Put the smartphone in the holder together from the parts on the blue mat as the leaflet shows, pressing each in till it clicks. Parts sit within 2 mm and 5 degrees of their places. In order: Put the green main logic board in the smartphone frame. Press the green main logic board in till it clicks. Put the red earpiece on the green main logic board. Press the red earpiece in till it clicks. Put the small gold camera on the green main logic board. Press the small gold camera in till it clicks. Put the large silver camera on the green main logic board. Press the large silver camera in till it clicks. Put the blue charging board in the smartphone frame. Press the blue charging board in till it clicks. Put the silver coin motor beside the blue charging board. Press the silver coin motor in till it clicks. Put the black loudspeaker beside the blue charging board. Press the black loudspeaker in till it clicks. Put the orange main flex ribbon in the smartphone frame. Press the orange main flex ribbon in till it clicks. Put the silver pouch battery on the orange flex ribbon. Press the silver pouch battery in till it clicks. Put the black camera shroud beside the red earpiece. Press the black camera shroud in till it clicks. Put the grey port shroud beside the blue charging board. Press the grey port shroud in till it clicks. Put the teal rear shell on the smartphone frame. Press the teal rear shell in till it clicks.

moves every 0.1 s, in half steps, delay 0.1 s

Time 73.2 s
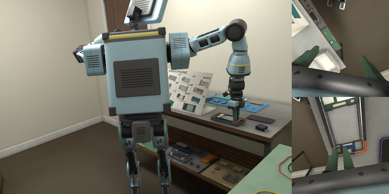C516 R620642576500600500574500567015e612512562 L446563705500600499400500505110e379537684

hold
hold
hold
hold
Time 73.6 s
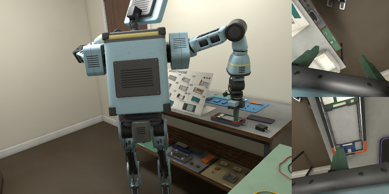C516 R619642576500600500574500567000e612512562 L446563705500600499400500505110e379537684

R500504500
R500510500
R500512500
R500510500
R501510501
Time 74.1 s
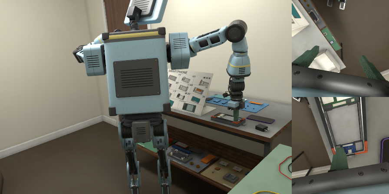C516 R619643576500600500575500567000e612513561 L446563705500600499400500505110e379537684

hold
hold
R501494501
R503478505500500500525
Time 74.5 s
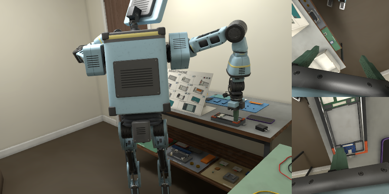C516 R619643576500600500574500567000e612513562 L446563705500600499400500505110e379537684

R515466532
R526466564
R538478593
R546488611
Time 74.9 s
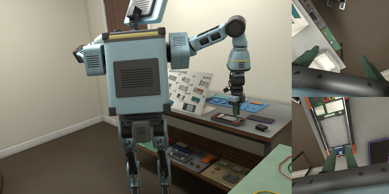C516 R625636589500600500575500567025e615507572 L446563705500600499400500505110e379537684

R549496616
R549498616501502501500
R549498616e526542528
R548500618e526548528
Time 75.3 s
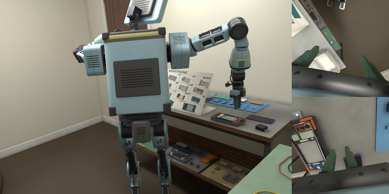C516 R635636614499600500575501566025e621513581 L446563705500600499400500505110e379537684

R551502617
R549504616
R544510607501502499500
R536518589
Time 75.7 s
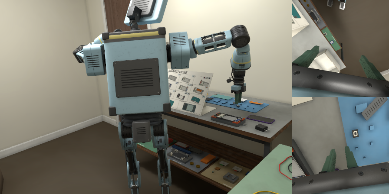C516 R646637638500600500575500566025e627525590 L446563705500600499400500505110e379537684

R523522555
R513520525
R505510507
hold
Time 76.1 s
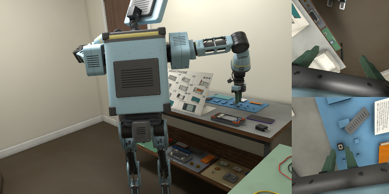C516 R649641646500600500576500565025e628531596 L446563705500600499400500505110e379537684

hold
hold
R501512499
R501522499
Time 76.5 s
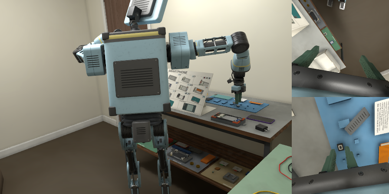C516 R649642646500600500576500565025e629532596 L446563705500600499400500505110e379537684

R500524500
R499518501
R500514500
R501508499
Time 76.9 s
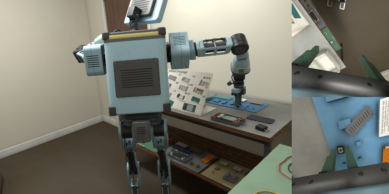C516 R649646646500600500576500565025e629534598 L446563705500600499400500505110e379537684

R500506500
hold
hold
R500500500500500500488
hold
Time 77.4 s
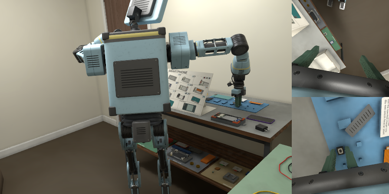C516 R649647646500600500576500565025e629535599 L446563705500600499400500505110e379537684

hold
hold
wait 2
R500488500
R498474496
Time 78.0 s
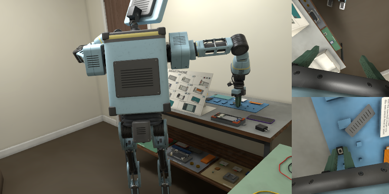C516 R649647646500600500576500565017e629534598 L446563705500600499400500505110e379537684

R495460479
R485454457
R476462428e483446447
R469478405e478446443
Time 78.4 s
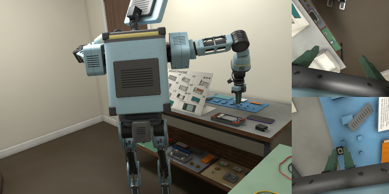C516 R647638640501600500576499566017e627524590 L446563705500600499400500505110e379537684

R466490394e477448450
R465496392499498501500e476452457
R465500392e477458463
R464502393e475464467
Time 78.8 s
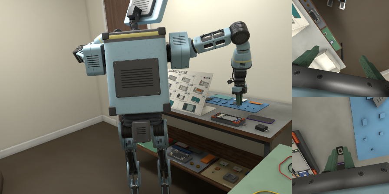C516 R640636617500600500575500566017e621514580 L446563705500600499400500505110e379537684

R466502394e477466469
R467504396500498500500e479474473
R469506405e483482477
R473512419e489494485
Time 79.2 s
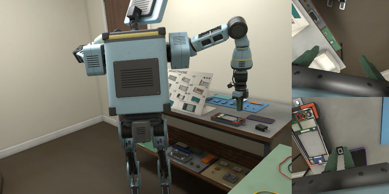C516 R632636594500600500575500567017e617508574 L446563705500600499400500505110e379537684

R484514448e498502493
R493512475e503506500
R498508493e503504503
Re503502503
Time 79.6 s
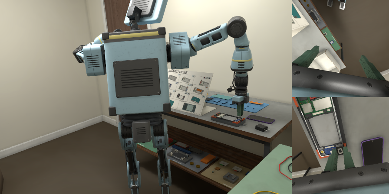C516 R629639585500600501575500567017e617509574 L446563705500600499400500505110e379537684

R500500500
hold
hold
R500504500
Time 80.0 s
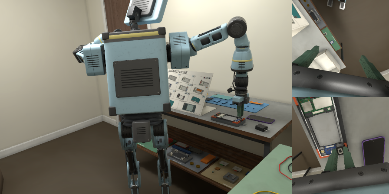C516 R629639584500600500575500567017e617509574 L446563705500600499400500505110e379537684

R500510500
R500512500e506510508
R500512500e506510508
R499510501e506508505
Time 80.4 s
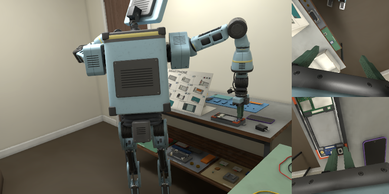C516 R629641584500600500575500567017e618511575 L446563705500600499400500505110e379537684

R500506500e504506501
R501504499e501504501
Re500502500
hold
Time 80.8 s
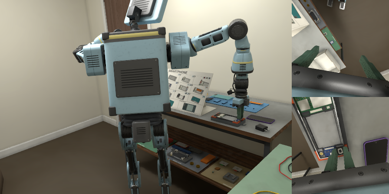C516 R629642584500600500575500567017e619512575 L446563705500600499400500505110e379537684

hold
hold
R500500500
R500500500499502499510
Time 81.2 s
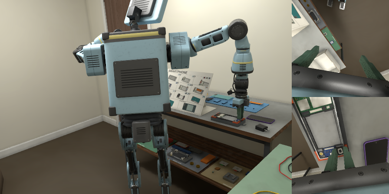C516 R629642584500600500575500567017e619512575 L446563705500600499400500505110e379537684

R500500500499502499506
R499500501500500500500
hold
R500500500
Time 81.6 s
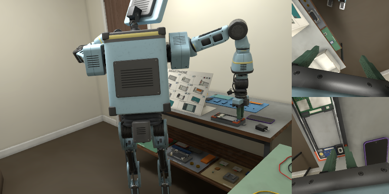C516 R629642585500600500575500566023e619512575 L446563705500600499400500505110e379537684

R500498500
R500496500
R499498499
R496500499
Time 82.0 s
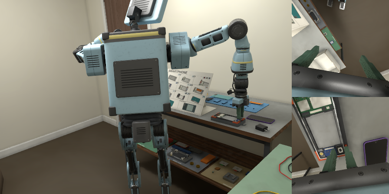C516 R629642584500600500575500566023e619511575 L446563705500600499400500505110e379537684

hold
hold
hold
R500500500500500500477
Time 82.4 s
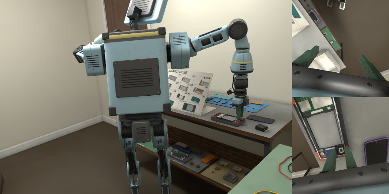C516 R628642584500600500575500566023e619511575 L446563705500600499400500505110e379537684

hold
hold
hold
R500504500
